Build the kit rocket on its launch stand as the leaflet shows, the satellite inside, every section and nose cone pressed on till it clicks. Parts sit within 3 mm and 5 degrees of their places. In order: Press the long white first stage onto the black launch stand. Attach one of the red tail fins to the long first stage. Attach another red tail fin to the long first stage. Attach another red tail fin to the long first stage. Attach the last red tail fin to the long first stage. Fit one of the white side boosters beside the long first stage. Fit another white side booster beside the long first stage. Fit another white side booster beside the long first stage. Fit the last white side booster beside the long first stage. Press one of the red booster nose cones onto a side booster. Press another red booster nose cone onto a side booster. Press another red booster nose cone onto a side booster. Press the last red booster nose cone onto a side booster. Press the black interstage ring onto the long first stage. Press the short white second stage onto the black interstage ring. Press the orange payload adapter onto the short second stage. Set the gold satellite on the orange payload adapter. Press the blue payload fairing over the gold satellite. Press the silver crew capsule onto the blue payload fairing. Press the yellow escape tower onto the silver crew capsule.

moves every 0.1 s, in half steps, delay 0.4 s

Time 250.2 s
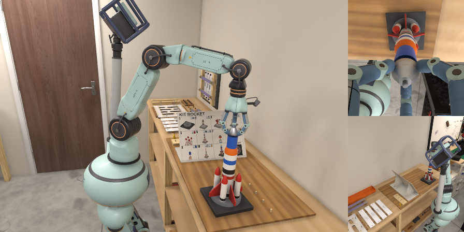C520 R561594466500600500473500404035t500474645i522513645m479513645e481526498

hold
R500506500
R500510500
R500512500
R502514500
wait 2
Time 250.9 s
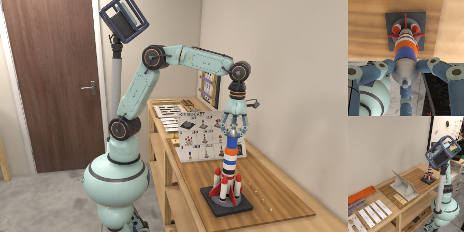C520 R561596466500600500473500404035t500474645i521513645m478512644e481526498

hold
R500518498t500528485i467480476m533480477
R502520498t500529484i465479474m534480475
R502522498
R502522498m535480475
R502522498
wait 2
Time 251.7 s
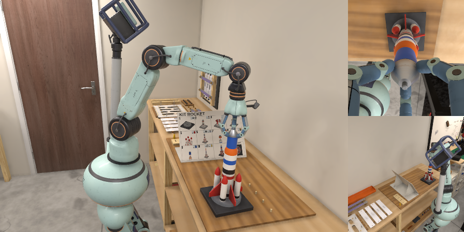C520 R561597466500600500473500404034t500474645i521512644m478512644e481526498

R500516500
R500512500
R500508500
R500504498
hold
R500504500
hold
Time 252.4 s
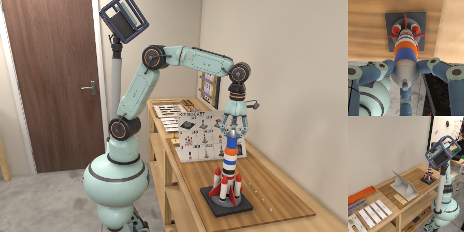C520 R561597466500600500473500404034t500474644i521512644m479512644e481526498

hold
R500500500
R500498500
R500498500
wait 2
Rt500515494i481488490m520489490
Rt500499500i499500500m501500500
R500498500t500498500i501501500m499501500
Rt500497500i503502500m497502500
R500500500t500494500i506503500m494504500
Rt500492501i508504501m492505501
Rt500495502i507504502m493504502
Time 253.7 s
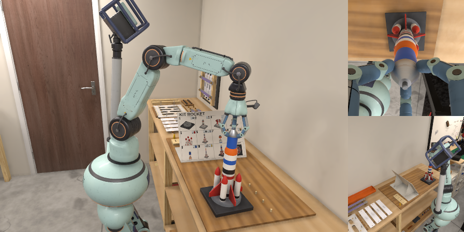C520 R561597466500600500473500404036t500473645i522513644m478512644e481526498

hold
Rt500499501i502501501
hold
hold
R500478500
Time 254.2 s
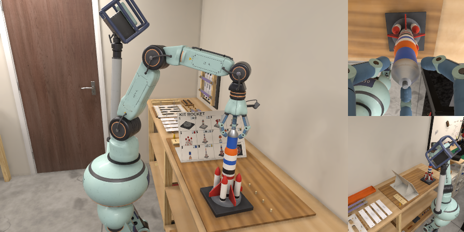C520 R561597466500600500473500404054t500464646i530517645m470517645e481526498

R500452500
R496430506500494500500
R492416520500488500500t500506500i495497500m505497500
R483416552500480500500t500512500i490494500m510494500
R473428584500474500500t500512500i490494500m510494500
R464450605500468500500t500502500i499499500m502499500
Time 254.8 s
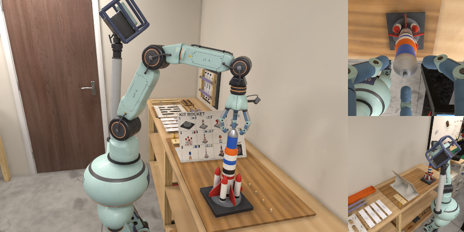C520 R561590466500600500474500403057t500464647i531518646m468518646e481526498

R460470615500464500500t500510496i488493495m512493495
R458486619502460500500t500503500i496498500m504498500
R458496621502458502500t500512496i486492494m514492494
R458506621502454502500t500521490i476486485m524486485
R460512621502450500500t500503499i496498499m504498499
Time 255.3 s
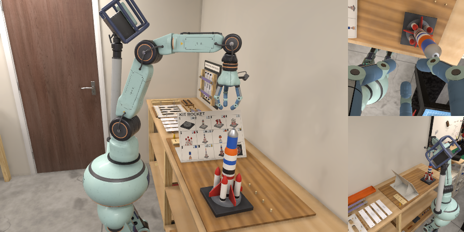C520 R554572486501600500497500400037t500474647i523513646m477513646e472521505

R460518617502448500500t500491504i510506506m490506506
R460524615502446500500t500487506
R462528609502446502500
R464530607502444502500
R466532605502444500500
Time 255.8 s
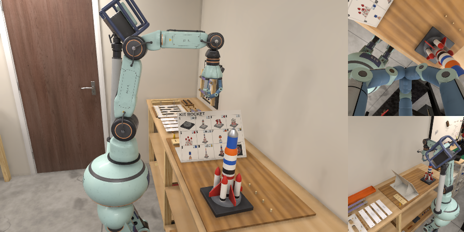C520 R541572518501600500540499408003t500489642i508504640m492504640e456517512

R466536603502444500500
R466538601502444500500
R466542599502444500500
R466546599502444502500
R466550599502446502500
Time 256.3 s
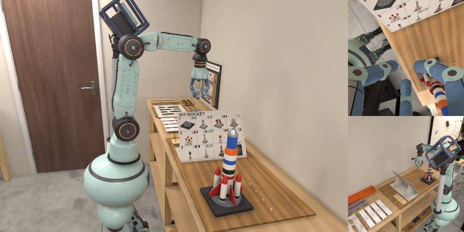C520 R531579547501600499580499440028t500478647i519511646m481511646e451517512

R468554601502444500500
R466560601502444500500
R464568603502446500500
R466574601502448500500
R468580597502452502500
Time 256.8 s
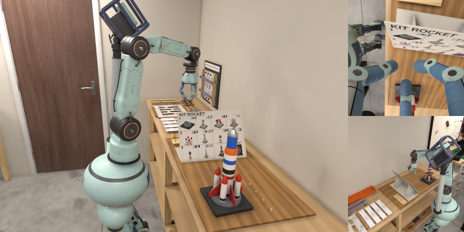C520 R521591573500600500599500487028t500478647i519511646m481511646e455517516

R468586595502456502500
R471592590502460500500
R473596584502462500500
R475604574502466500500
R479612566502472500500
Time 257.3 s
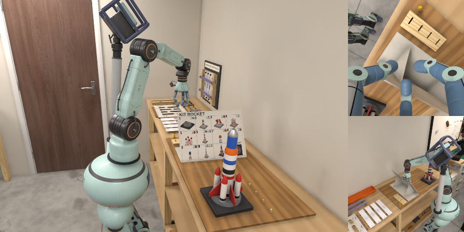C520 R511610600500600499593500535028t500478647i519511646m481511646e463521530

R483616554502476500500
R487614542502480500500
R492602526502484500500
R496590516502486500500
R498574508
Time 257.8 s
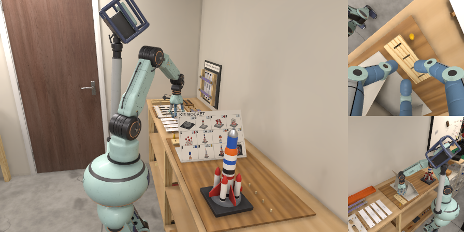C520 R503637620500600499578500563028t500478647i519511646m481511646e470530550

R498558502500496500500
R500532500
R500512500
hold
hold
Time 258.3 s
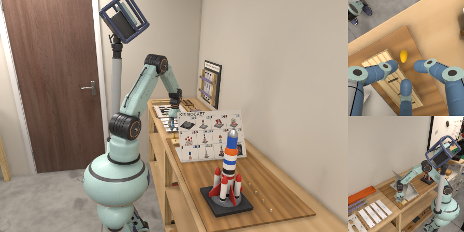C520 R501661625500600500570500572028t500478647i519511646m481511646e475541564

R502512494
R504526490502498500500
R504540492
R502548498t500501500
R500546500t500505498i494496497m506496497
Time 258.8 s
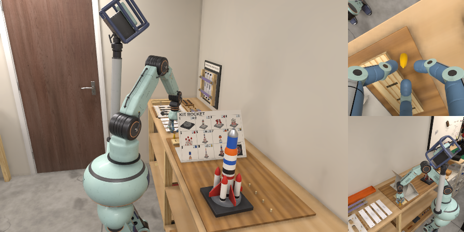C520 R501664625500600500569500572028t500478647i519511646m481511646e476543566

R500534500t500503500i498499500m502499500
R500516500t500506498i492495497m508495497
Rt500498501i502501501m498501501
R500500500t500506498i492496497m508496497
Rt500502501i500500502m501500502
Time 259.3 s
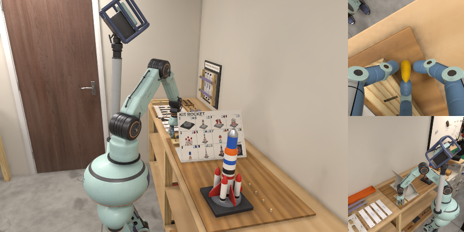C520 R502675624500600500569500573023t500480646i517510645m483509645e478548570

Ri499499502
Rt500499500i500499500m500499500
Rt500507496i490494494m510494494
Rt500514492i481490487m518489487
Rt500516492i481489487m519489487
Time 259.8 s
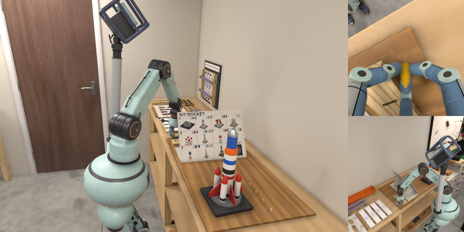C520 R502676624500600501569500573014t500484646i513507645m488507645e479549571

Rt500515492i482490488
hold
hold
R488486494
R474470486
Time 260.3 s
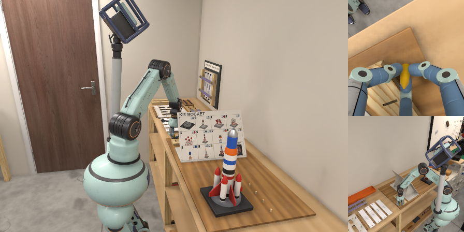C520 R502676624500600501569500573010t500486645i511506644m489506644e479549571

R455462467
R441462447
R441454425498500500500
R448444407
R462438395
R476436390
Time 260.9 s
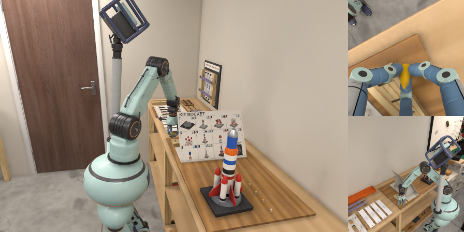C520 R497671620500600501569499573010t500486645i511506644m489506644e475543567

R488436390
R496434390498502502500
R504434388
R510434388496502502500
R516436388
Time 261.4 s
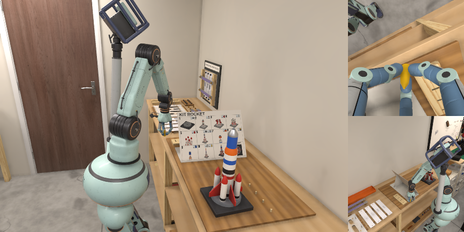C520 R485656595500600501568499573010t500486645i511506644m489506644e465526544

R522436390
R526436390496500502500
R530434388
R536436393496502504500
R540438393
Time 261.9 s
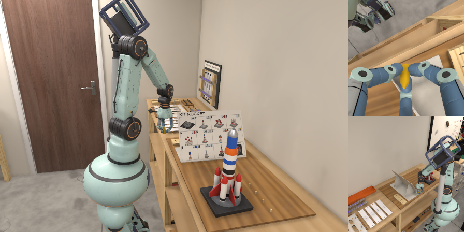C520 R487639565499600500569500572010t500486645i511506644m489506644e451517513

R544438393496500502500
R546436393496500502500
R550438393496500504500i484490489
R554440395496500504500
R558440395
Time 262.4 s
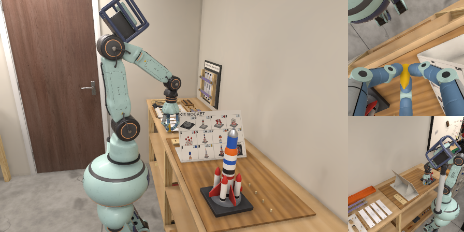C520 R495622536497600500570503571010t500486645i511506644m489506644e430517502

R558442397496502502500
R560444397
R564444397
R568444399
R572444403498500498500
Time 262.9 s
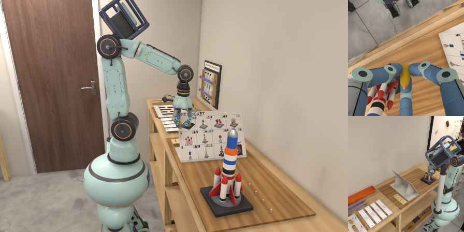C520 R509605508494600499570505571010t500486645i511506644m489506644e431517513

R580446405496500496500
R585452413496500494500
R593460428498500494500
R599468444498500494500
R597484468
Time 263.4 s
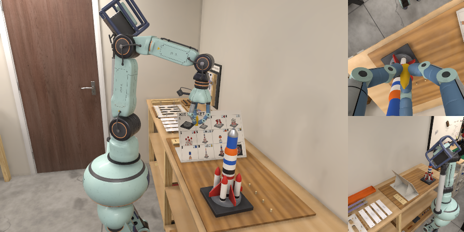C520 R527590482493600498570506571010t500486645i511506644m489506644e450516511

R586498489
R560514501498500498500
R534524503
R514516502
R504506500500500498500
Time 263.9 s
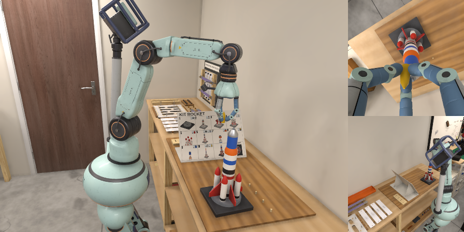C520 R552580466497600497571504571010t500486645i511506644m489506644e474522501

R500500500
hold
Rt500518489i480488485m521487484
Rt500524484i473484477m528483476
Rt500525483i472483476m529482475
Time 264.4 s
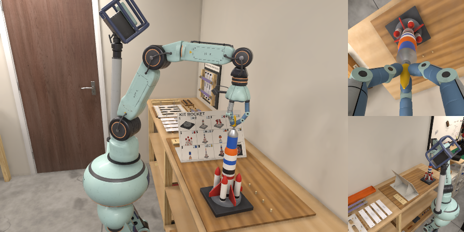C520 R561584466498600496571504571010t500486645i511506644m489506644e481526499

Ri472483476
hold
Rm529482474
hold
hold
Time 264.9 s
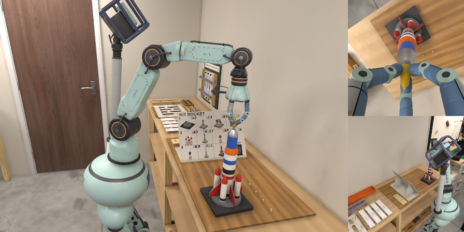C520 R561584467499600496571504570009t500487644i510506644m490506644e481526499

R502504500
R502506500
R502508500
R500510500
R500512500
R500512500
R500512500
hold
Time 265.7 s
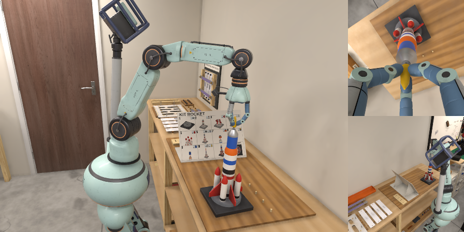C520 R561585467499600496571504571009t500487644i510506644m490506644e481526499

R500502500
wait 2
R500506500
R500510500
R500512500
R502514498500500500500
R502514498
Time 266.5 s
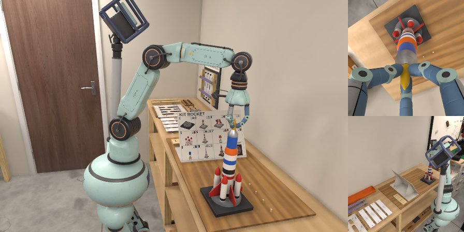C520 R561588467499600496571504571009t500487644i510506644m490506644e481526499

hold
Ri472484477m528481475
hold
hold
R502510500
R502508500
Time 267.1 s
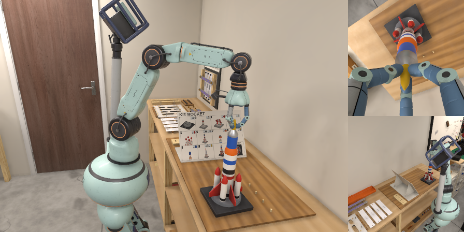C520 R561588466499600496571503571008t500487644i510506643m490506644e481526499

R502504500
R500502500
hold
hold
hold
R500500500
R500498500
R500496500
hold
hold
R500500500
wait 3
Rt500516491i482489488m518487486
Rt500503499i497498499m504498499
Rt500498500i501501500m499501500
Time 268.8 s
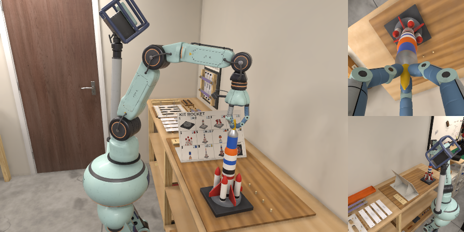C520 R561588466499600496571503571009t500487644i510506644m490506644e481526499

Rt500497500i503502500m497502500
Rt500494500i506503500m494503500
Rt500491501i508505501m492504501
Rt500493502i507504502m492504502
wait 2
Ri501501501
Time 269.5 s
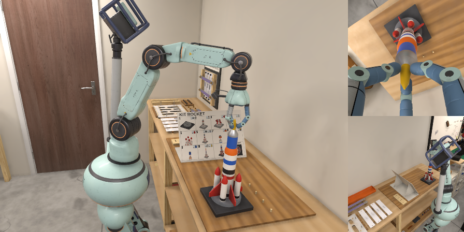C520 R561588467499600496571503571019t500482645i515508644m485509644e481526499

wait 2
R500476500t500499500
R498452500
R490432504
R474426510t500494500i506503500m494503500
R442440521t500492500i508504500m493504500
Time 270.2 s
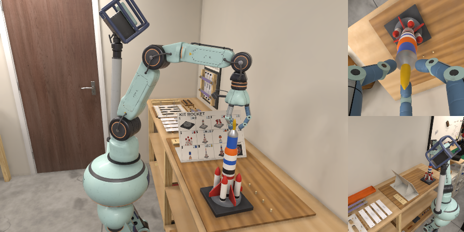C520 R561588467499600496571503571033t500476646i521512647m479512646e481526499

R413462531i507504500
R409484532
R422498527
R444510519
R462516513
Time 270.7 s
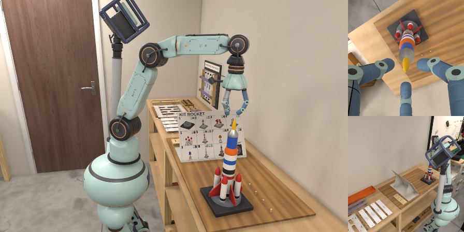C520 R555572469499600496571503570042t500470646i525514647m475514646e475523501

R480512508
hold
hold
hold
hold
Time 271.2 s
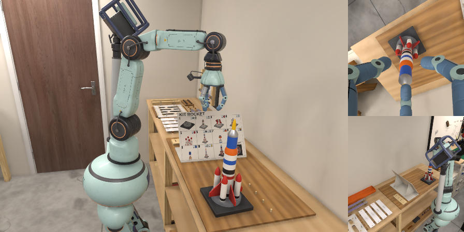C520 R536572475499600496571503570050t500467646i529516647m472516646e456517509

hold
hold
hold
hold
hold
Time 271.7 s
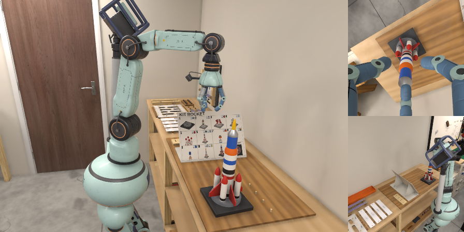C520 R535572475499600496571503570050t500467646i529516647m472516646e456517509

hold
hold
hold
hold
hold
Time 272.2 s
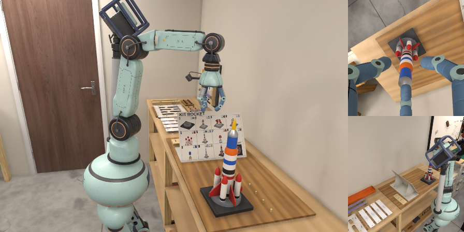C520 R535572475499600496571503570050t500467646i529516647m472516646e456517509

done
